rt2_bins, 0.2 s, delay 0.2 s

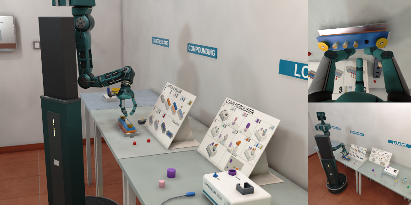R 148 -270 96, 3 -8 -100, 93 36 0, 24, tips 0 -21 152, 18 10 152, -17 10 152. Base. Camera -1369 -1661 655, 76 60 -23, 62 -79 0

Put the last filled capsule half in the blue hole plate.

0 160 129 128 128 126 152 214 128 128 128 128 128 128 128 128 128 128 128 128
